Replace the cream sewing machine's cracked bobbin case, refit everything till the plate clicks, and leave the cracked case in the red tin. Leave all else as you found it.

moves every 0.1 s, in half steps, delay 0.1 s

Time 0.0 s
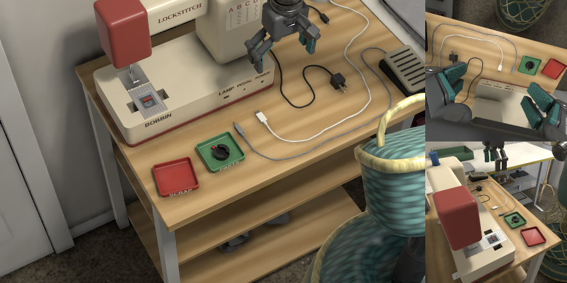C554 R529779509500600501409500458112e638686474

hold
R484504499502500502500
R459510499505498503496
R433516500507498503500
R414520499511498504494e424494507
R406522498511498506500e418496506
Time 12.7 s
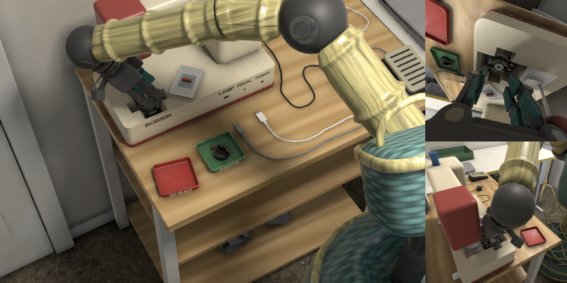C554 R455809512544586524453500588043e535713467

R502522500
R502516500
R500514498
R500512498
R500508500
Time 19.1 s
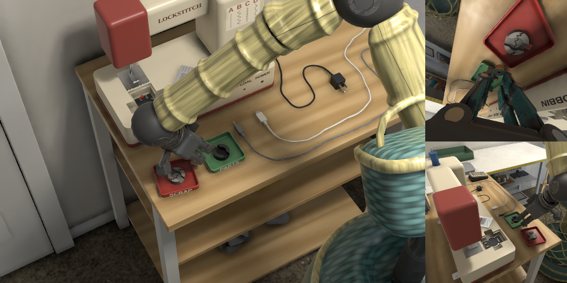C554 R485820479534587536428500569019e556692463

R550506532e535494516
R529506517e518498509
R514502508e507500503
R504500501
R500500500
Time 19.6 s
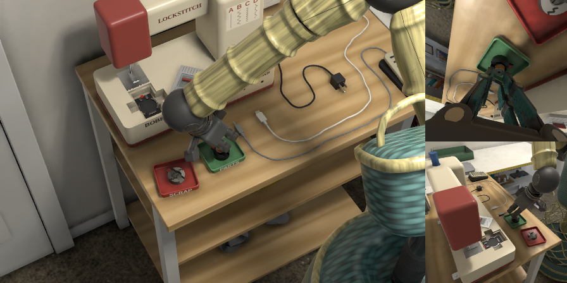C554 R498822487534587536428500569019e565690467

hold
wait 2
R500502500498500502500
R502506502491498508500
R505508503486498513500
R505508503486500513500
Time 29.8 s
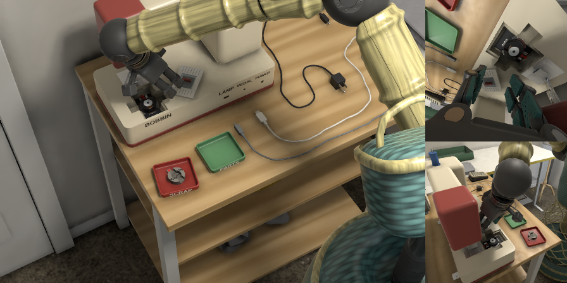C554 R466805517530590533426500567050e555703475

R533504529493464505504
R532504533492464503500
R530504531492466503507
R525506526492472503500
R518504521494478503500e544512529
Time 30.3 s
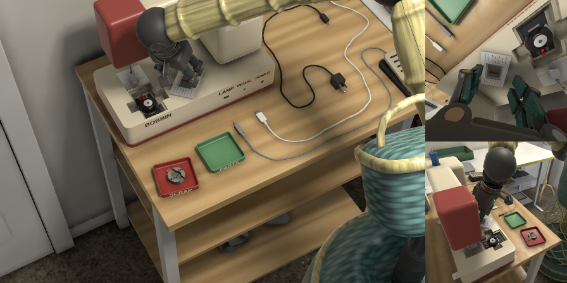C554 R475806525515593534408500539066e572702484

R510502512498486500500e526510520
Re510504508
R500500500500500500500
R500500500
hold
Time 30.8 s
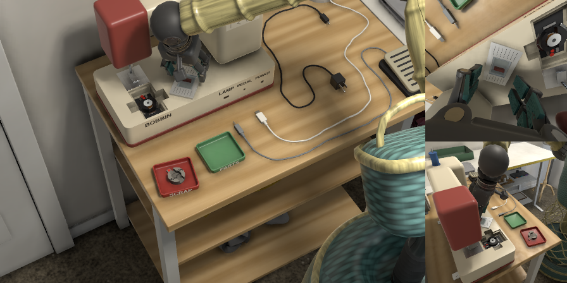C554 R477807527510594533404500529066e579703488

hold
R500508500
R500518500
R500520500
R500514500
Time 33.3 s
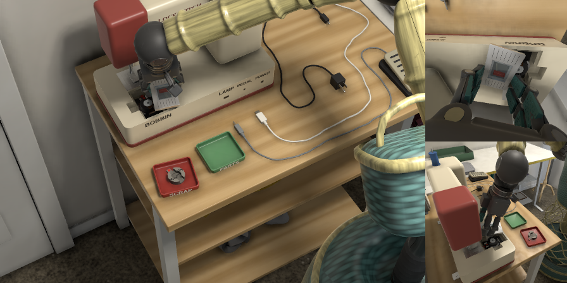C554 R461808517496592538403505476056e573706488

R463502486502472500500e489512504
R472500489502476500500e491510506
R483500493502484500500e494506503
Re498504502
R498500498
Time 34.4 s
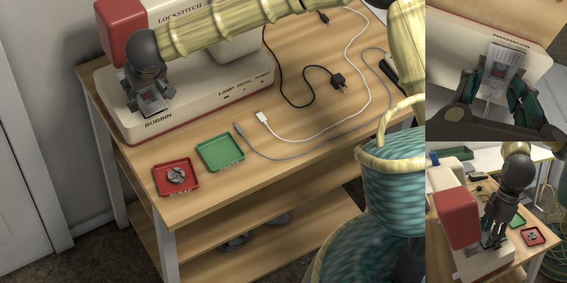C554 R452809514488592538412507453056e570709490

R500504500
R502502498
R502502498498500498500
R500504500493500497500
R498504500493500495500
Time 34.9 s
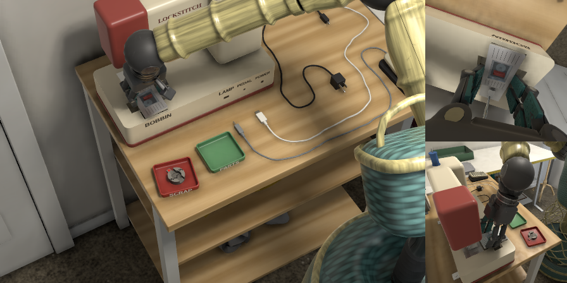C554 R452811514489593536412508453056e569711491

R498502498495500497500
R495500497498500500500
R498500498499500504500
R500500500495500509500
R502502502494500509500
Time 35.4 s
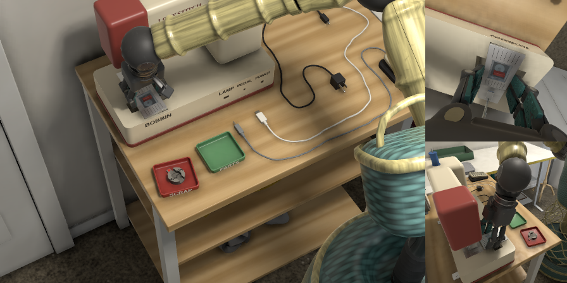C554 R452811514490594533412507453056e569712492

R502502502495500509500
R502504502
R502504500
hold
hold
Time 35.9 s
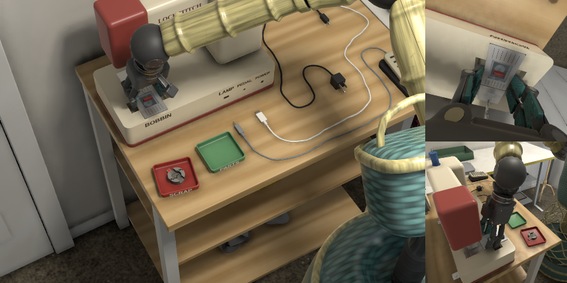C554 R452812514484594530412500453056e573713494

hold
R500500500500500500510
R500500500500500500507
hold
hold
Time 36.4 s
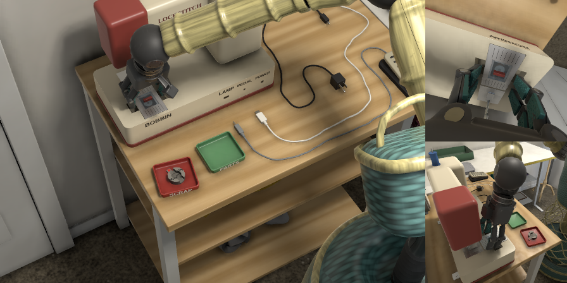C554 R452812514484594530412500453063e573713494

R500496500
R500490500e505502503
R498486500
R498488502
R498494502
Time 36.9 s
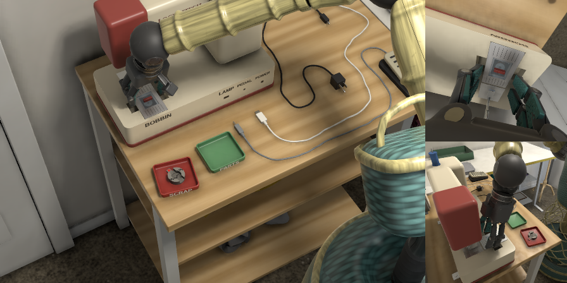C554 R452810515484594530412500453064e573713494

hold
hold
R500500500500500500475
hold
hold
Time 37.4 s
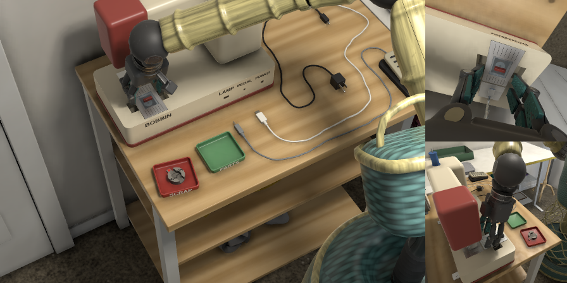C554 R452810515484594530412500453050e573713494

hold
hold
R500504500
R500510500
R500514500502500500503
R500514500
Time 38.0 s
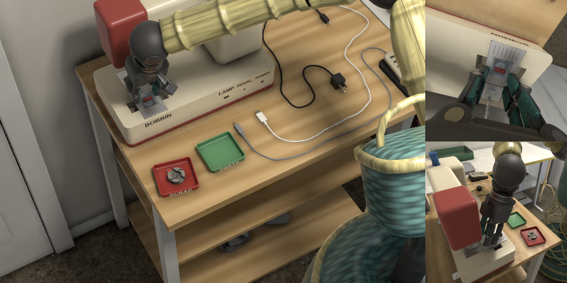C554 R452811515484594530412500453039e573713494

R500520500
R500524500
R500530500
R500536500
Re496518511
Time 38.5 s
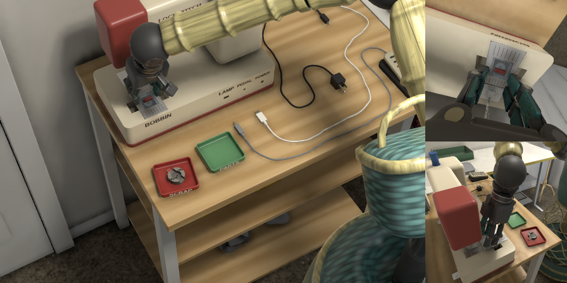C554 R452811515484594531412500453042e572713494

hold
hold
R500526498
R500514498
R500490498
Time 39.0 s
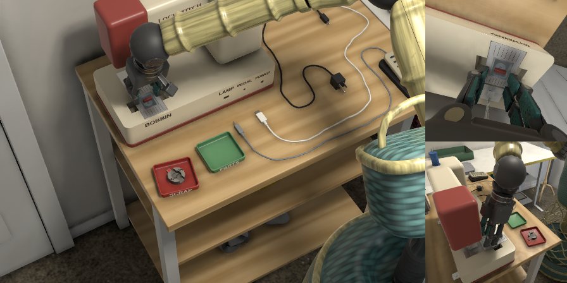C554 R452811515484594530412500453042e573714495

R503462493498498498503
R511442480496498499500e521478492
R518442464493500497523e525476494
R521450460491500495500e523478492
R521456460491500495540e521480492
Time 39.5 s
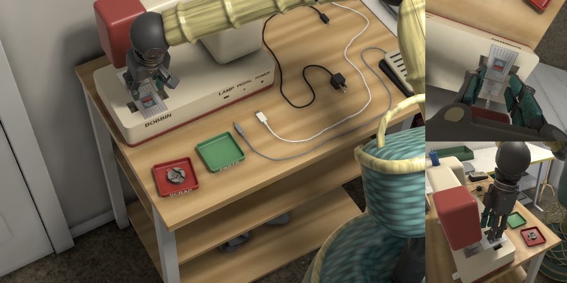C554 R455800510485595526412500452067e578708492

R518464464493500495540e517484493
R516472473493500495533e511488496
R507486484e506496499
hold
hold
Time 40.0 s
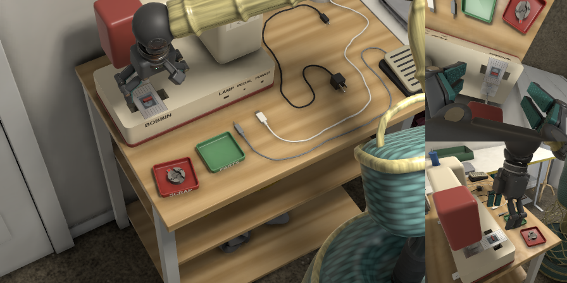C554 R459793503488597521412500452112e581706491

hold
hold
hold
hold
hold
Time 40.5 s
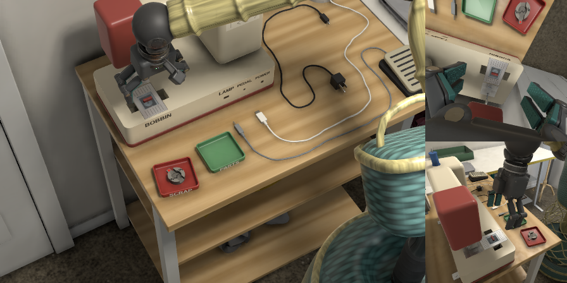C554 R459793503489597521412500452112e581706491

hold
hold
hold
hold
hold
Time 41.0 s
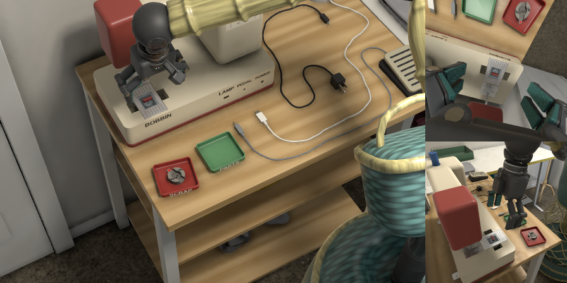C554 R459793503489597521412500452112e581706491

done
